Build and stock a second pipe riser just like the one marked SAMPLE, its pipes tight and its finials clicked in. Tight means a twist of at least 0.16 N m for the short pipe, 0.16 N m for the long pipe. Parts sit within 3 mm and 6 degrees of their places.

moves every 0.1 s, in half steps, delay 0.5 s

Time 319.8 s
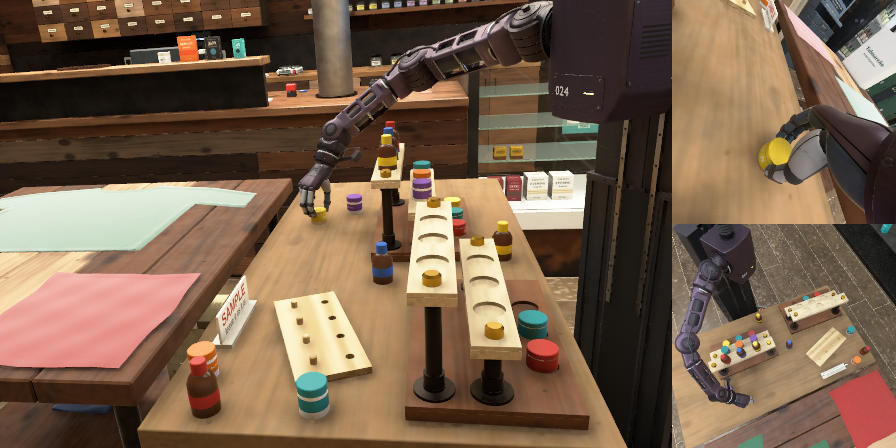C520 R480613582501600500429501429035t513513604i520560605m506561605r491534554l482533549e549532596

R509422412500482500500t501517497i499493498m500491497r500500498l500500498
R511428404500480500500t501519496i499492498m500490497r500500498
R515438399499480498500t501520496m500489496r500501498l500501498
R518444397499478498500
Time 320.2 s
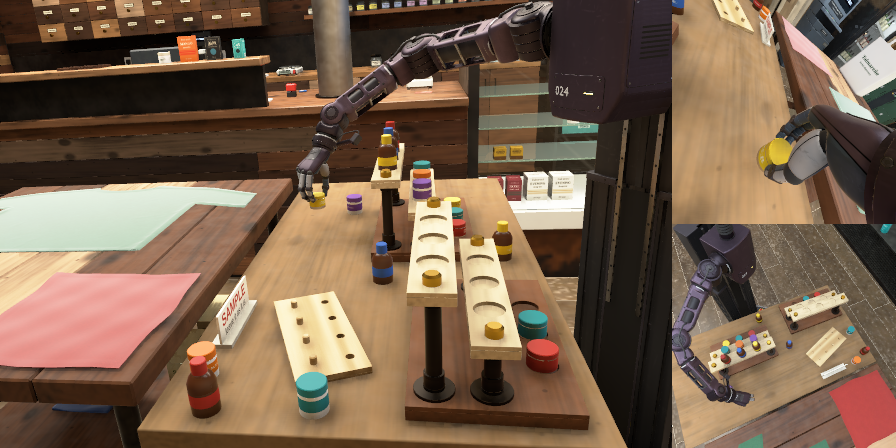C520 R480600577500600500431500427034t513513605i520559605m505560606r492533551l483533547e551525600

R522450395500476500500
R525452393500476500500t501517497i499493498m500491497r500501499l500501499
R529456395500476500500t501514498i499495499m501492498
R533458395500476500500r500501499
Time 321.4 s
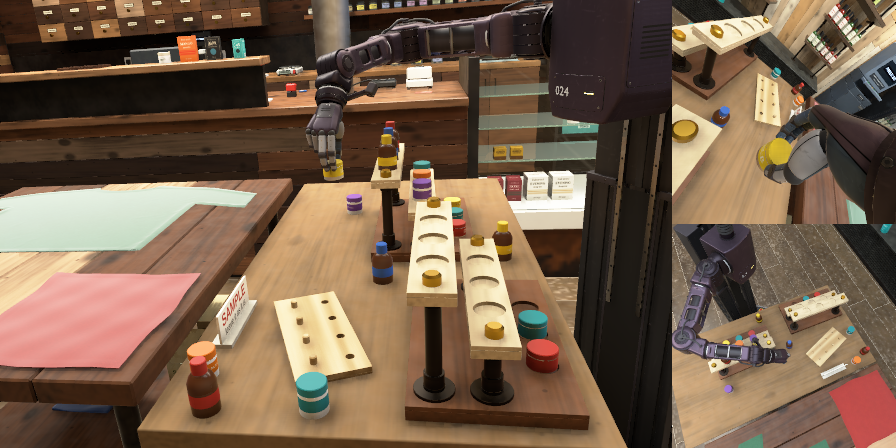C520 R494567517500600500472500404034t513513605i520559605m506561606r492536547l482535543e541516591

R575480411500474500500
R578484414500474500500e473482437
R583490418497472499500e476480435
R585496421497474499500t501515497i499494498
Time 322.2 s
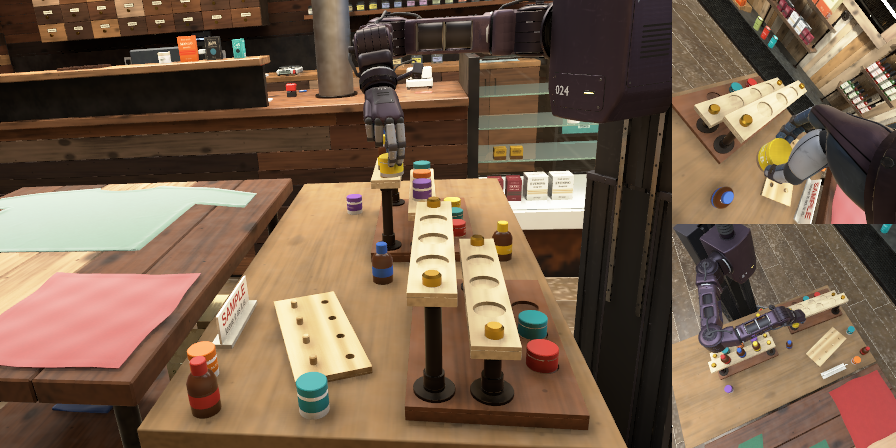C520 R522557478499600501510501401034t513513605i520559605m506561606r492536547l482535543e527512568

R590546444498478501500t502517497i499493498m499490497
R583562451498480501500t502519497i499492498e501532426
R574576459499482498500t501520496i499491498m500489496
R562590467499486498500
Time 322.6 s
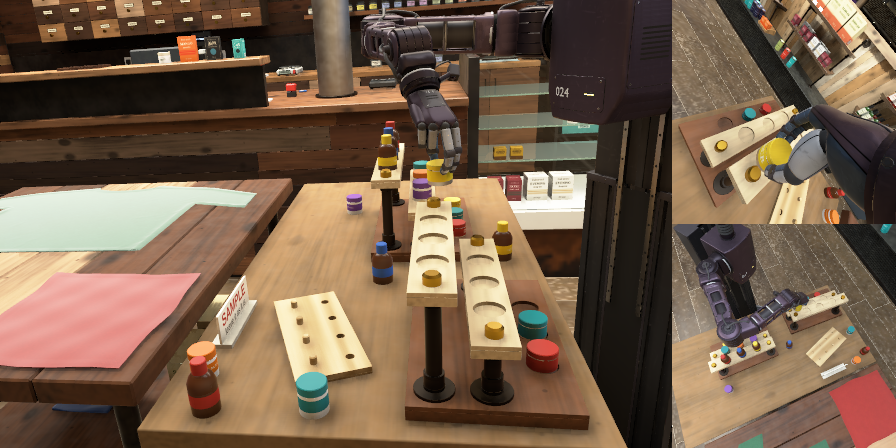C520 R540559463499600501528501404034t513513604i520559605m506561606r492536547l482535543e523511552

R548598475500490500500
R536600482498492501500
R526594489498494501500
R516586495
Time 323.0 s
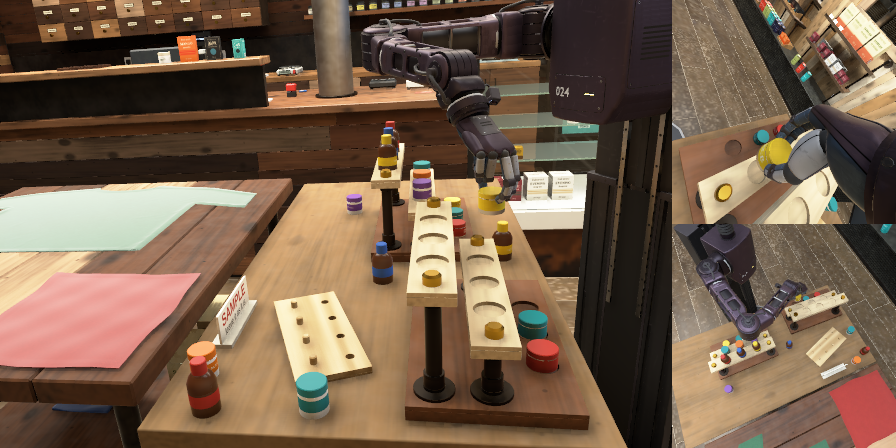C520 R558570452499600501543501409034t514513605i520559605m505560606r492536547l482535543e522516535

R510576496
R506562499e513534494
R504542500
R502520499
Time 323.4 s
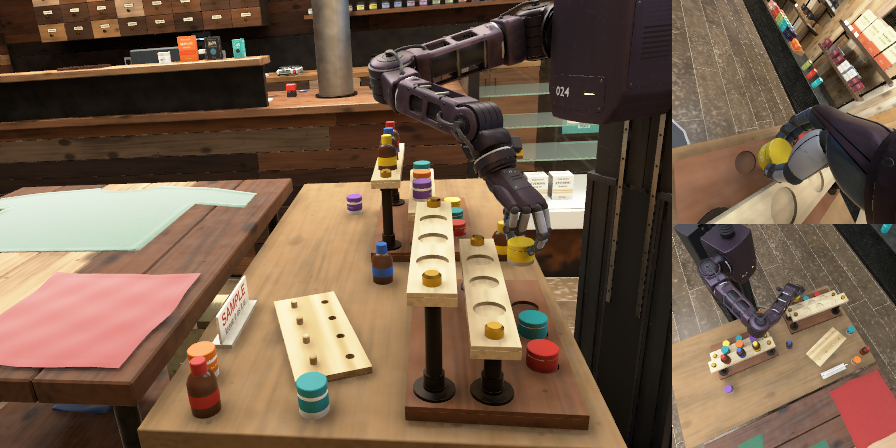C520 R567590447499600500549501413033t514513605i520559605m505560606r492536547l482535543e525529525

Rt500517497i499493498m500491497
Rt499514498i499494499m500492498
hold
hold
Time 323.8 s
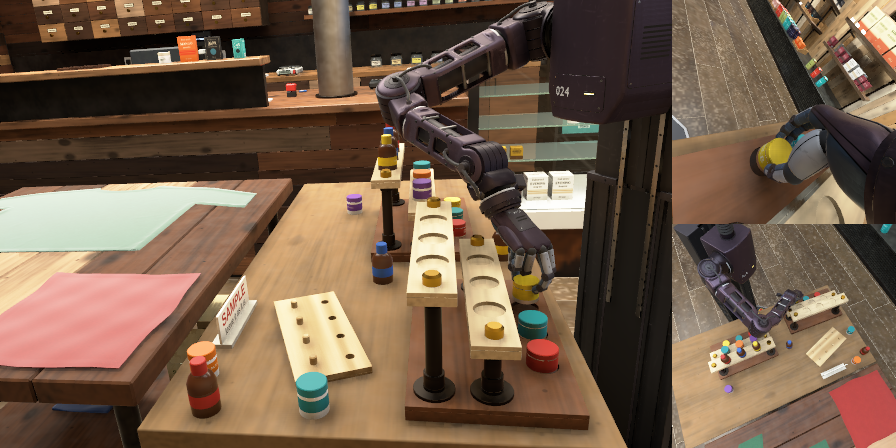C520 R569605447499600500550500413033t514513605i520559605m505560606r492536547l482535543e529540523

Rt501514498
R501500502
hold
hold
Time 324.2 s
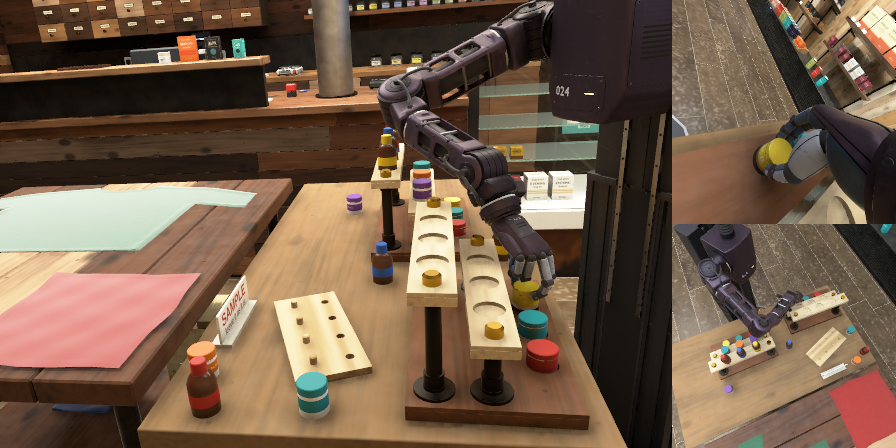C520 R569606447499600500550500413034t513513605i520559605m505560606r492536547l482535543e529541523

hold
R502502499
R503504501498498501500
R504506500497498502500
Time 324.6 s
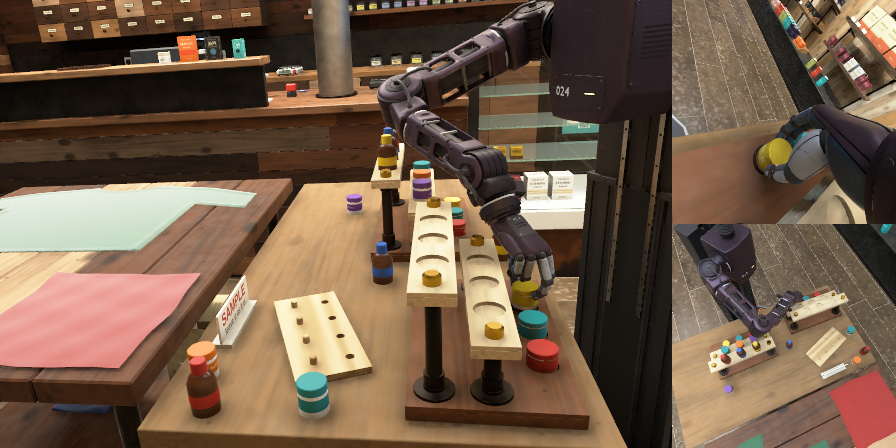C520 R569606447499600500550500413034t513513605i520559605m505561606r492536547l482535543e529541523

R504506500
R502506499
R502508499
R502508499
R502508499
hold
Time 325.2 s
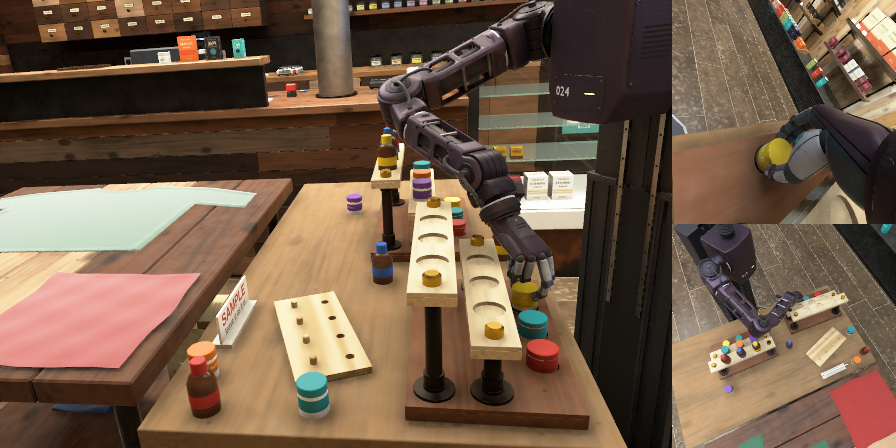C520 R569607447498600499551500414034t513513605i520559605m505561606r492536547l482535543e530542524

hold
R502504499t501512498i499495499m500494498
Rt500504500i500498500m500498500
Rt500499500i500501500m500501500
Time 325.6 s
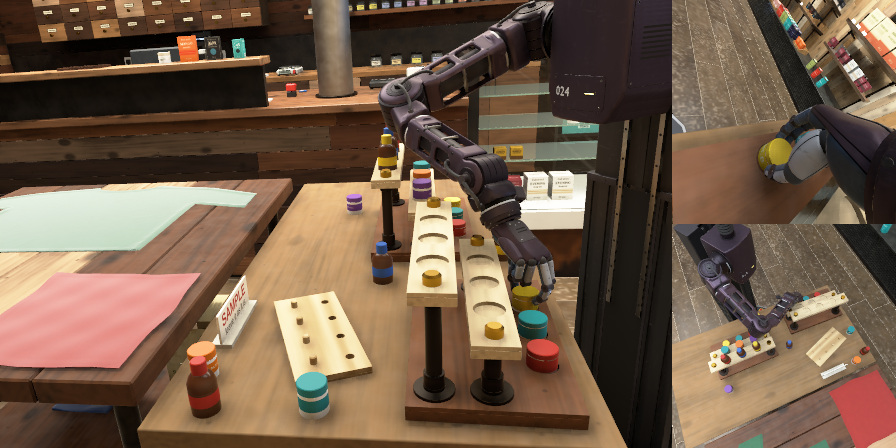C520 R569609447498600498551499414034t513513605i520559605m505561606r492536547l482535543e530543524

R502498499t500497500i500503500m500503500
R500476500t500495500i500506500m500505500
R500450500t500485500i500519500m500518499r500500503l501498502
R497426502t500490500i500516500m500515499r500499503l500499502
R494412506t500495499i500511499m500510499r500498506l500498505
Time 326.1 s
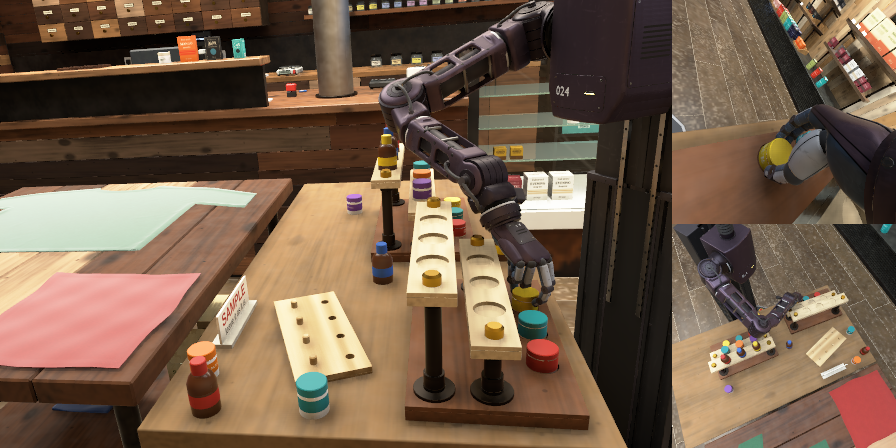C520 R569609447498600498551499414035t513512605i520559606m505561606r492536547l482535543e530543524

R486400511502504499500r500500504l500499503
R474396519502506499500r500500503l500500501
R462400530500508500500t500501500m500499500r500500502l500500501e481424545
R450408541500510500500
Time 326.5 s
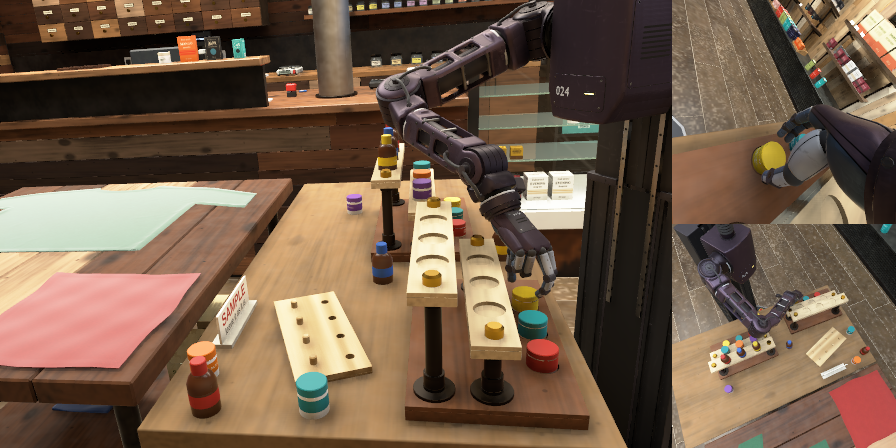C520 R569603447498600498551499414056t513503605i520571606m506572606r492535548l482534544e529540524

R439422550502512499500r500500502
R433434558502512499500r500500502l501500502
R428446566500514500500
R426456570500516500500
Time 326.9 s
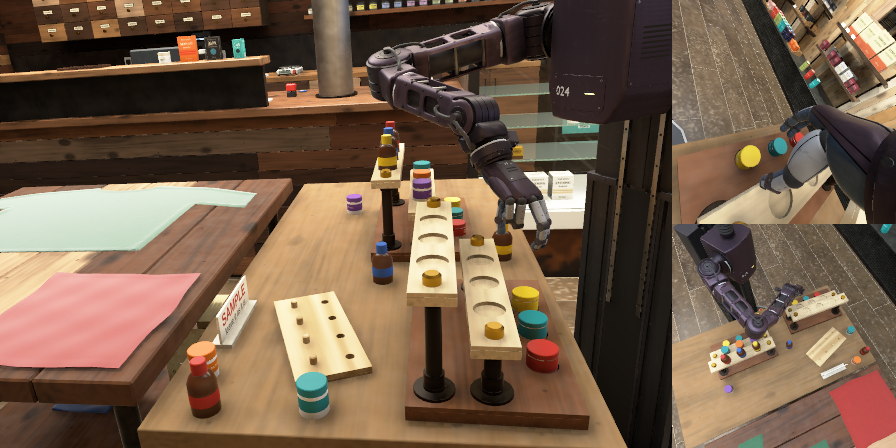C520 R564582450498600499548500412063t513502604i520577605m506577605r492535553l482533547e525528528

R425470577502518499500l500500501
R427478580502518499500
R428486585502518499500
R430490588503518501500
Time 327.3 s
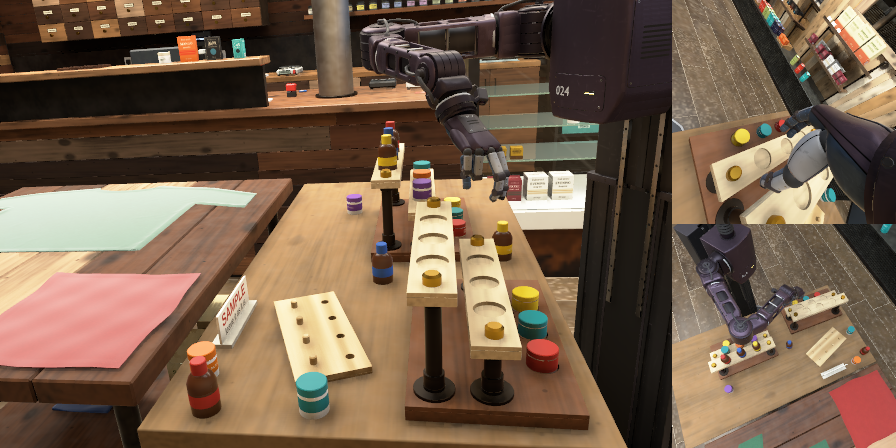C520 R551566461498600498540499408062t513502604i520577605m505577605r492534555l482533549e522516543

R436496591503520501500
R440500593500520500500
R444504596500520500500
R446508599502520499500
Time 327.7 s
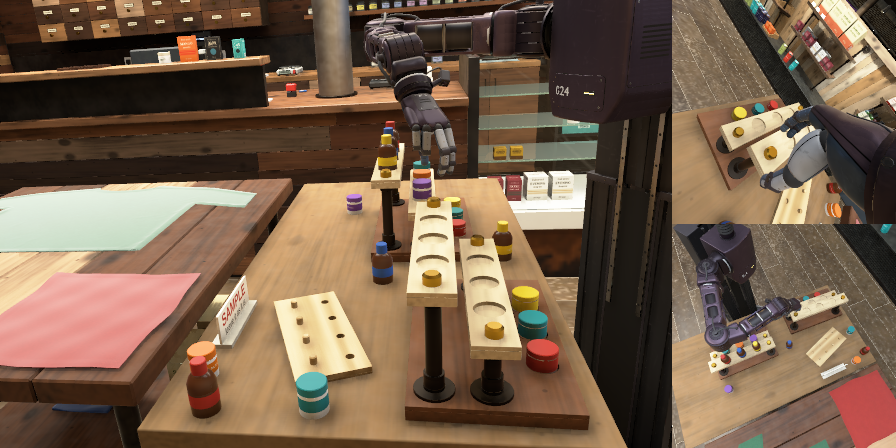C520 R535560478499600498528499404062t513502604i520577605m505577605r492534556l482533550e526513564

R452510601503520501500
R457512602503518501500
R461514604502518499500e553494554
R467516605500520500500
